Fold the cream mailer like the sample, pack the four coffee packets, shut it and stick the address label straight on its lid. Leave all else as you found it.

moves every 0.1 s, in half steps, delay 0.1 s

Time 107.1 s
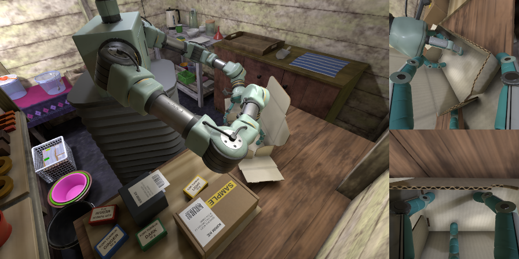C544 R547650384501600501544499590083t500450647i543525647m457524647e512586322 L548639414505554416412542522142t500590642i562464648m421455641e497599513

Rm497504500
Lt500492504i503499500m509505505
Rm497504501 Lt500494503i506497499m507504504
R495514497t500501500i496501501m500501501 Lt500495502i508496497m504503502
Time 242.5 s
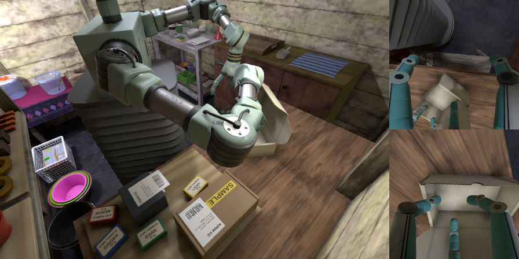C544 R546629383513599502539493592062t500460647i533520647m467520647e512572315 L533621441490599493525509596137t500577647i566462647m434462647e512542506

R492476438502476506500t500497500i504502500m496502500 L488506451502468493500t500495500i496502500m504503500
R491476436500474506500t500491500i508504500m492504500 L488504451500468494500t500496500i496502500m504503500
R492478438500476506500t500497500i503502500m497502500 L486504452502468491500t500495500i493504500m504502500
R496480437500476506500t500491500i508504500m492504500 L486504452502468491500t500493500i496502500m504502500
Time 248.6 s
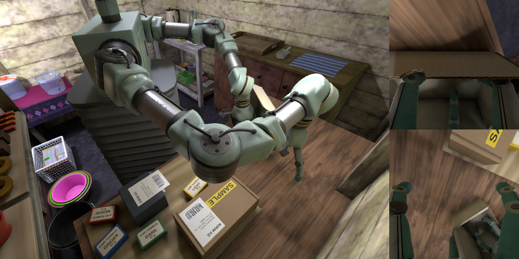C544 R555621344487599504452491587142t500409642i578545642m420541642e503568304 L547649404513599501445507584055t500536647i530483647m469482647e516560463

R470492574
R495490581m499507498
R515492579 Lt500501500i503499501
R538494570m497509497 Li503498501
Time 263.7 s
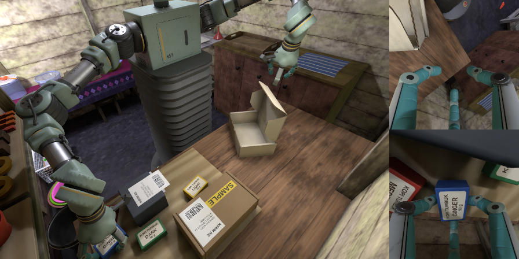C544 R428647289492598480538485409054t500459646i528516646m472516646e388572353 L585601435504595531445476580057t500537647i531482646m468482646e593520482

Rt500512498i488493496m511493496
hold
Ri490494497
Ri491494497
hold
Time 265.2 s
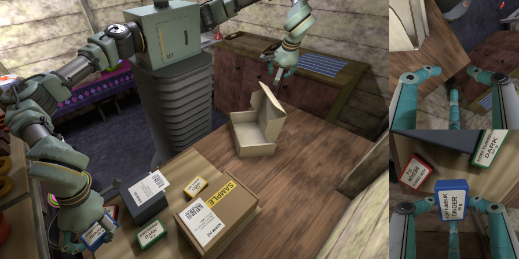C544 R428624289493598479538483409051t500461646i527515646m473515646e385564354 L585601435504595531445476580057t500537647i531482646m468482646e593520482

R501492502
hold
hold
R528496525500484500500
R555496544500466500500
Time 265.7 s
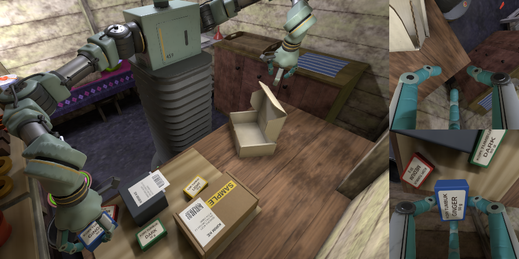C544 R428624289493598479538484409051t500461646i527515646m473515646e385563354 L585601434504595531445476580057t500537647i531482646m468482646e593520482

R579496562500452500500t500511497i492491496m508493497
R587496568500448500500e511502495
R589496569500446500500e513500494
R589496569500446500500
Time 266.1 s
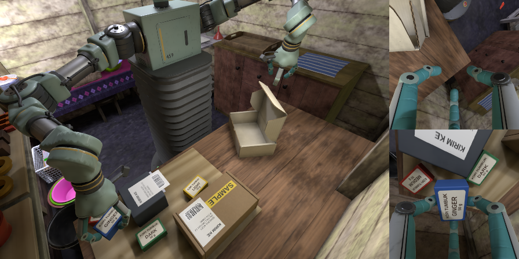C544 R439624297497598478558484420051t500461646i527515646m473515646e385564353 L585601434504595531445476580057t500537647i531482646m468482646e593520482

R588496570500446500500
R587496568500446500500
R587496568500446500500
R589496568500446500500
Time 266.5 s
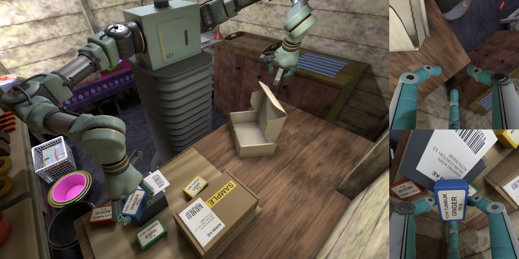C544 R453624308504597478579484441051t500461646i527515646m473515646e388564352 L585601434504595531445476580057t500537647i531482646m468482646e593520482

R589496569502446499500
R589496568502446499500
R589496568502446499500
R589496568500446500500
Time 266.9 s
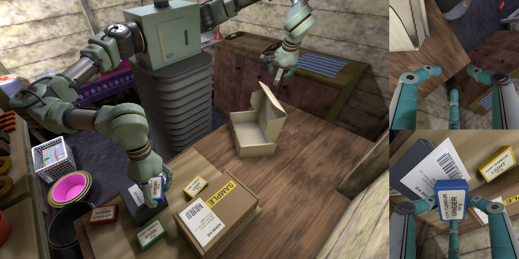C544 R467624318510598481593484466051t500461646i527515646m473515646e394566350 L585601434504595531445476580057t500537647i531482646m468482646e593520482

R589496568499446498500
R589496568499446498500
R589496568499448498500
R587498568500448500500
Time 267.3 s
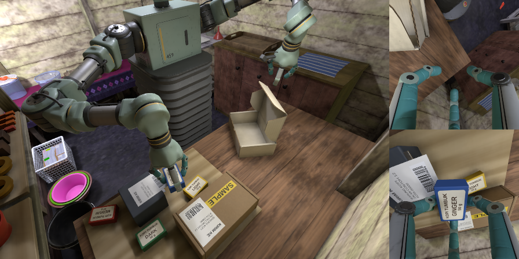C544 R481624328516597484598483494051t500461646i527515646m473514646e403568347 L585601434504595531445476580057t500537647i531482646m468482646e593520482

R587496568500448500500
R587496568500446500500
R588496572500446500500
R589496574500446500500
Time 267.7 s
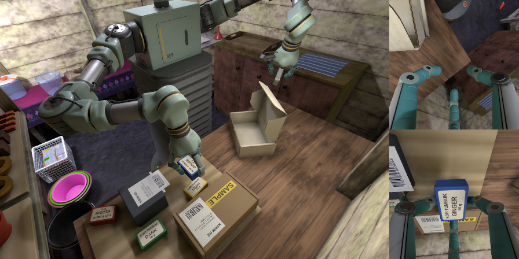C544 R495624339519598489596483522051t500461646i527515646m473514646e415570346 L585601434504595531445476580057t500537647i531482646m468482646e593520482

R586498585500448500500
R585498596500448500500
R581498612500450500500t500512497i492491497m507493498
R580496622500450500500
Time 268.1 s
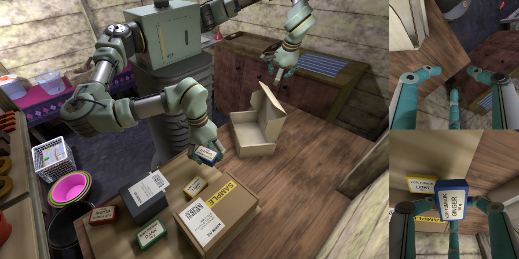C544 R509624352521598495586484549051t500461646i527515646m473514646e428572346 L585601434504595531445476580057t500537647i531482646m468482646e593520482

R579498631500450500500
R577498634499450498500
R578498635499450498500e614518527
R577498634500452500500e618516534
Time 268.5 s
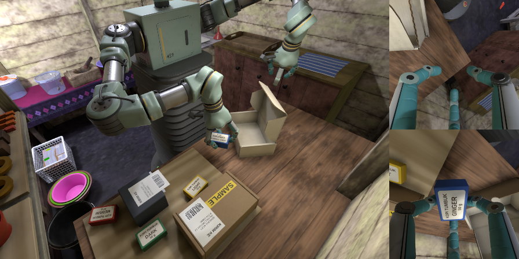C544 R521624372522598501569484570051t500461646i527515646m473514646e445573348 L585601435504595531445476580057t500537647i531482646m468482646e593520482

R582500630500450500500e623518543
R587502624500454500500e624518551
R596504613502466499500e625518561
R603510601502480499500
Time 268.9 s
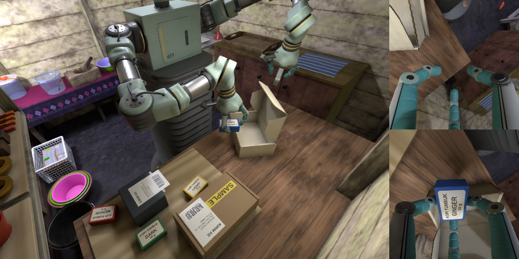C544 R534624393521598506549484586051t500461646i527515646m473514646e464576355 L585601435504595531445476580057t500537647i531482646m468482646e593520482

R599524579
R584542559
R556566535
R532582518499500498500
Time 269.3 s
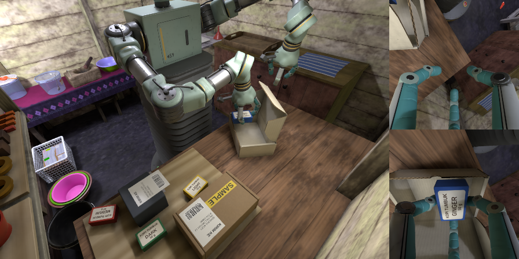C544 R550629406520598508544484588051t500461646i527515646m473514646e478580366 L585601435504595531445476580057t500537647i531482646m468482646e593520482

R516588504
R506584500
R502566499
R501548502t500509498i494493498m505495498
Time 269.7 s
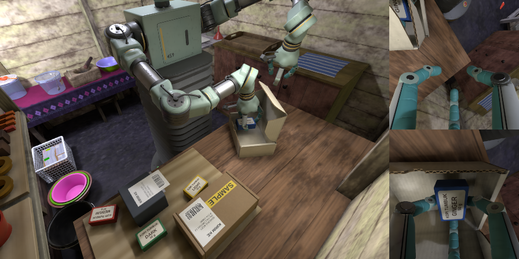C544 R553643407520598508544483588051t500461646i527515646m473514646e478589370 L585601435504595531445476580057t500537647i531482646m468482646e593520482

R499526502t500503499i498498499m502498499
Rt500499500i501500500m499500500
Rt500498500i502501500m498501500
Rt500497500i503501500m497502500
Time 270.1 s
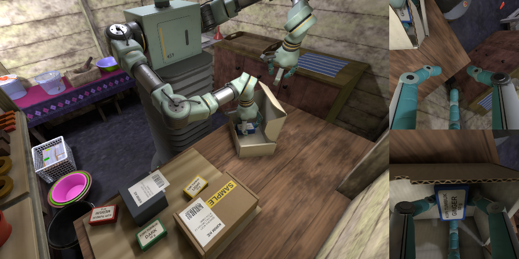C544 R553648407520598508544483588054t500459646i529516646m473515646e478592371 L585601435504595531445476580057t500537647i531482646m468482646e593520482

Rt500497500i503502500m496502500
hold
Rt500501500
Rt500503500
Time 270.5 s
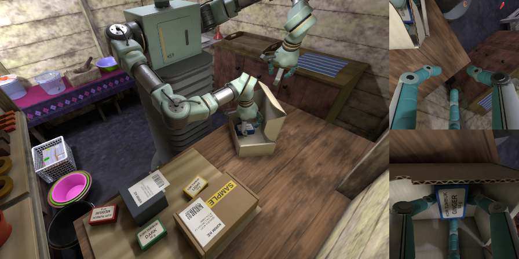C544 R553648407521598508544483588061t500457646i532517646m469517646e478592371 L585601435504595531445476580057t500537647i531482646m468482646e593520482

hold
Ri504502500m496503500
hold
Ri503502500
hold
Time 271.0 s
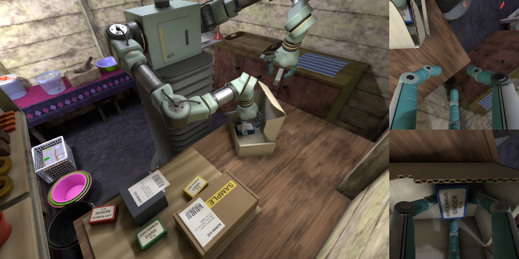C544 R553648407521598508544483588065t500459646i535519646m465520646e478592371 L585601435504595531445476580057t500537647i531482646m468482646e593520482

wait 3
R496498499i500501500
R495498497m500501500
Re499508504
hold
hold
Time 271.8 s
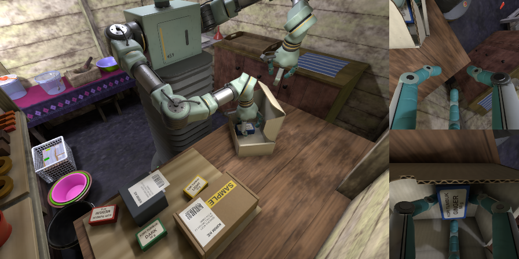C544 R553648406521598508544484589065t500459646i535520646m465520646e477593371 L585601435504595531445476580057t500537647i531482646m468482646e593520482

hold
hold
R496470501
R494444502
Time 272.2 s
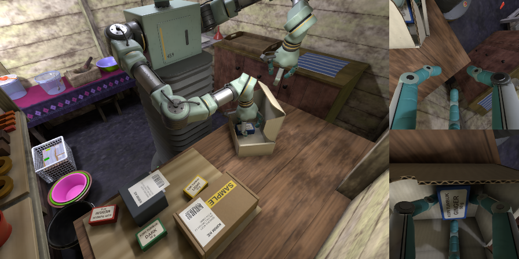C544 R553647407520598508544484588065t500459646i535520646m465520646e477593371 L585601435504595531445476580057t500537647i531482646m468482646e593520482

R487412498
R473400493t500498500i502501500m498501500
R450402479
R427414463t500497500i503502500m497502500
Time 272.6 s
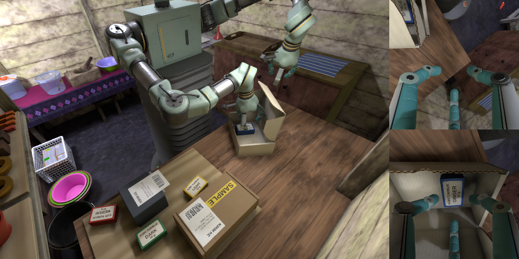C544 R550634406521597508544484588068t500458646i536521646m464521646e477583366 L585601435503595531445476580057t500537647i531482646m468482646e593520482

R408436444500506500500
R399454428501512502500e406468436
R402470414501526502500e399478442
R409482406501538502500e400482450
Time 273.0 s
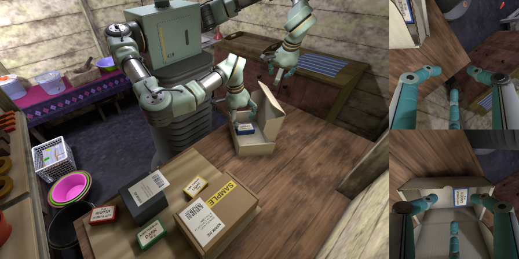C544 R536625395521598507548484586072t500456646i538522646m462522646e464576355 L585601435504595531445476580057t500537647i531482646m468482646e593520482

R419490401499548502500e402484458
R424496397499552502500
R426498397499552502500
R425498395501552502500i501500500m499500500
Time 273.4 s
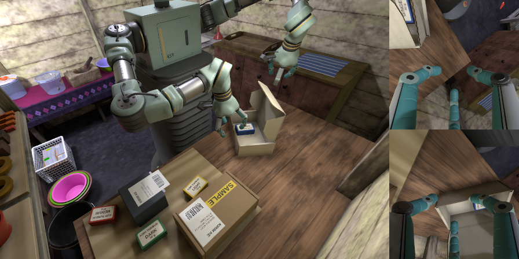C544 R524624379521598501569484570072t500456646i538522646m462522646e448573349 L585601435504595531445476580057t500537647i531482646m468482646e593520482

R425498395501552502500
R426498392501552502500
R427498394499552502500
R428498396499554502500e425494493
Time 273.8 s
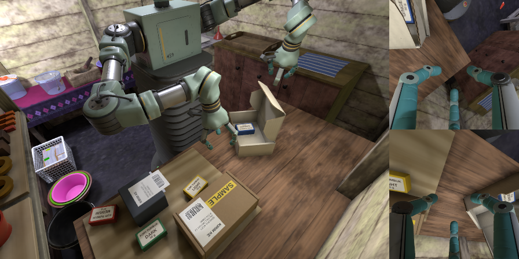C544 R513624362520598495586485548073t500456646i539522646m461522646e434571346 L585601435504595531445476580057t500537647i531482646m468482646e593520482

R427498407499554502500
R427498417501554502500
R426498434501552502500
R426496449499552502500t500499500
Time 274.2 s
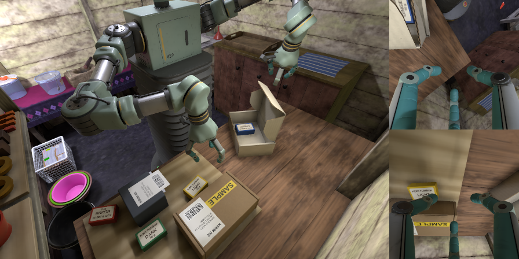C544 R502625348516598490597486521073t500456646i539522646m461522646e422569345 L585601434504595531445476580057t500537647i531482646m468482646e593520482

R426498461499552502500
R426496468499552502500
R425498472499552502500
R427496474500550500500
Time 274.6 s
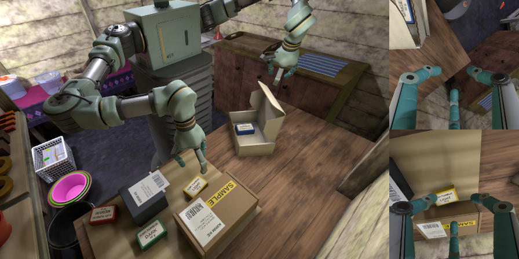C544 R490624341512598486599487493073t500455646i539522646m461522646e413566345 L585601434504595531445476580057t500537647i531482646m468482646e593520482

R447498482500536500500
hold
R489498499
hold
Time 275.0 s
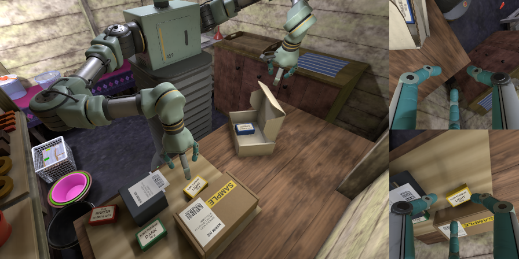C544 R484625339510598484597487478073t500455646i539522646m461522646e408565346 L585601434504595531445476580057t500537647i531482646m468482646e593520482

hold
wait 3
R501496504
hold
hold
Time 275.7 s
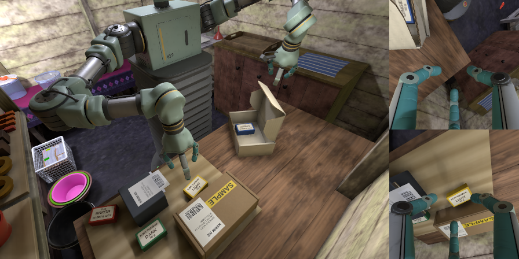C544 R484625339509598484597487478073t500455646i539522646m461522646e408565346 L585601434504595531445476580057t500537647i531482646m468482646e593520482

hold
hold
R475498493500518500500
R453498483501534502500
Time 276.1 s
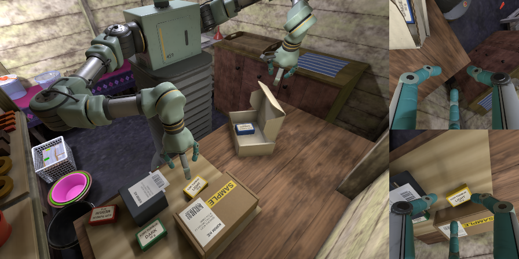C544 R484624339509598484596487477073t500455646i539522646m461522646e408565346 L585601434504595531445476580057t500537647i531482646m468482646e593520482

R432498474499548502500
R425498472499552502500t500499500i501501500m499501500
R423498473499552502500
R425496472501552502500
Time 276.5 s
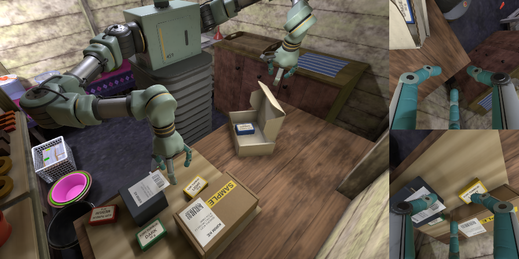C544 R473625334504598482587488452074t500454646i539523646m461523646e400563348 L585601434504595531445476580057t500537647i531482646m468482646e593520482

R427496472501552502500
R427496472501554502500
R425496472499554502500
R425496472499552502500i501500500
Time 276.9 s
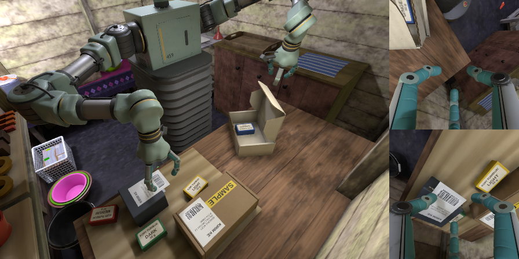C544 R461624329497598482570489430075t500454646i539523646m461523646e393561350 L585601434504595531445476580057t500537647i531482646m468482646e593520482

R425496472499552502500
R425496472501552502500
R425496472501552502500
R425496472501552502500
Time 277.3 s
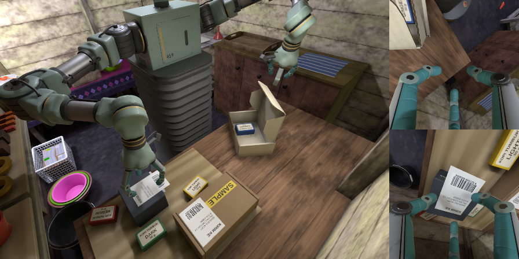C544 R449624325492598484548490413075t500454646i540523646m461523646e386559352 L585601434504595531445476580057t500537647i531482646m468482646e593520482

R425498472499552502500
R427498472499552502500
R425496472499554502500
R425496472499552502500t500499500i501501500m499501500
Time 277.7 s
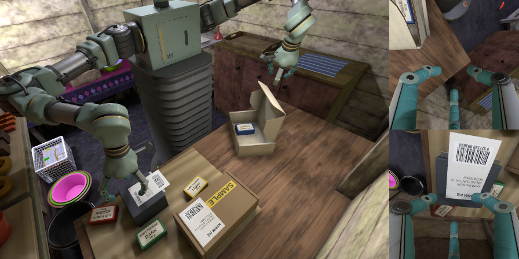C544 R438624320486598487521490403075t500454646i540523646m461523646e381558355 L585601434504595531445476580057t500537647i531482646m468482646e593520482

R425496472499552502500
R427496472499552502500
R427496472500552500500
R427496472500552500500
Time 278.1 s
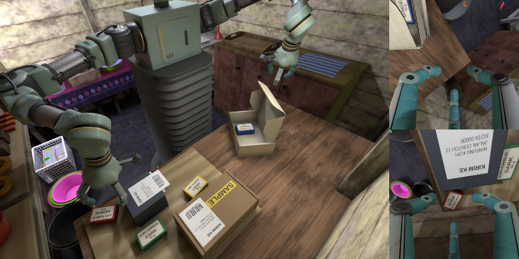C544 R426624315482598491493490401077t500453646i541523646m460524646e377558357 L585601434504595531445476580057t500537647i531482646m468482646e593520482

R425496472501552502500
R427496474499550502500
R449496482499536502500
R470496490
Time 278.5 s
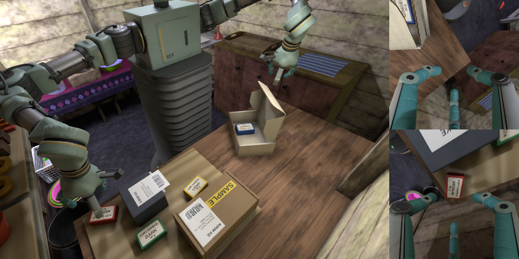C544 R415624310480598496467490406077t500453646i541523646m460524646e374557359 L585601434504595531445476580057t500537647i531482646m468482646e593520482

hold
hold
R501496504500502500500
hold
hold
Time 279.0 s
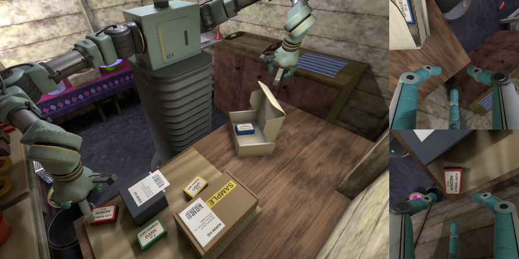C544 R413624310479598497464489407077t500453646i541523646m460524646e374557359 L585601434504595531445476580057t500537647i531482646m468482646e593520482

hold
R501524504
R502552506i499500500m500499500
R502578508
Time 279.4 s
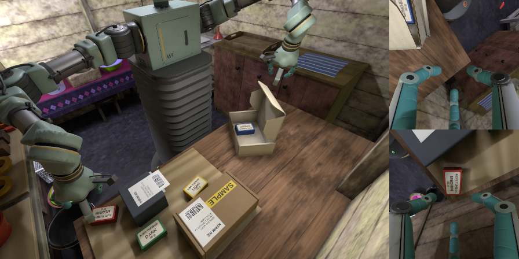C544 R413627310479598497463490408077t500453646i541523646m460524646e374558359 L585601434504595531445476580057t500537647i531482646m468482646e593520482

R502584508
R502578508t500504500i495497500m505497500
R502570506t500503500i497498500m503499500
R502560506t500503500i496497500m504498500
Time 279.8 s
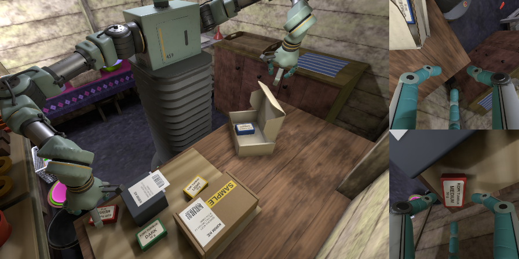C544 R414640311479598497463490408071t500456646i537522646m462521646e376562358 L585601434504595531445476580057t500537647i531482646m468482646e593520482

R501550504t500501500i500499500m500500501
R501534504
Ri501501500m499500500
R501504502
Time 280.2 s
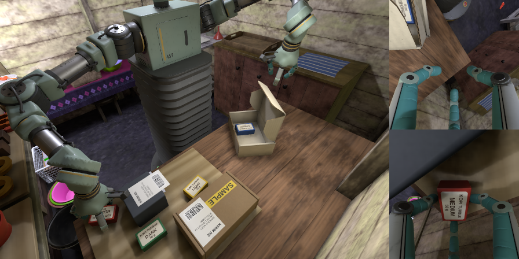C544 R414647311479598497463490408070t500457646i537521646m462522647e377565358 L585601434504595531445476580057t500537647i531482646m468482646e593520482

Rt500504500i497498500m504498499
Rt500505500i496498500
Rm504498500
Rt500505500i496498500m504498500
Rt500505500i496498500m504498500
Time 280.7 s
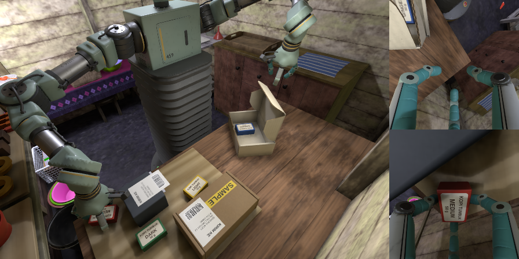C544 R414647311480598497463490408063t500460647i534520646m466519646e377565358 L585601434504595531445476580057t500537647i531482646m468482646e593520482

Rt500505500i496498500m504498500
Rt500505500i496498500m504498500
Rt500502500i500499500m504498500
Rt500504499i496498499
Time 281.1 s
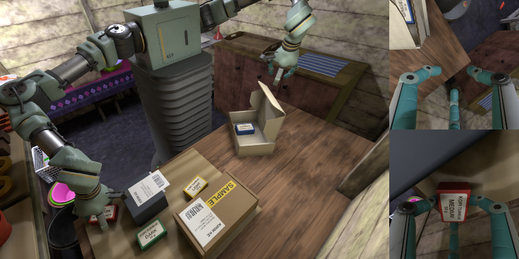C544 R414647311480598498463490408056t500462647i531518647m470518647e377565358 L585601434504595531445476580057t500537647i531482646m468482646e593520482

Rt500508498i491495498m508495498
Rt500511497i487493496m511493496
Ri488493496
hold
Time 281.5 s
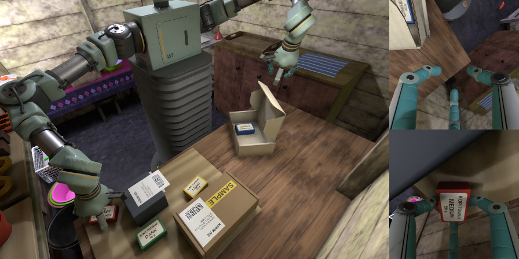C544 R414647311480598497463490408052t500464646i529517646m471516646e377565358 L585601434504595531445476580057t500537647i531482646m468482646e593520482

Rm510495497
R499494502i490493497
R499480502
R499460502
R501428504
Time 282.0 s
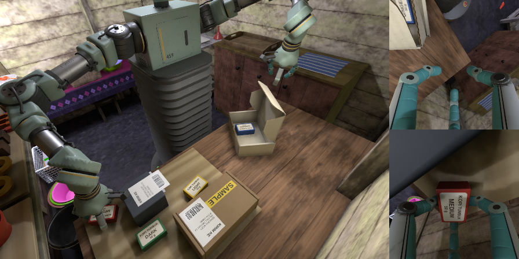C544 R414646311479598497463490408052t500464646i529517646m472516646e377564358 L585601434504595531445476580057t500537647i531482646m468482646e593520482

R503402503
R501382504
R501382504
R501410502
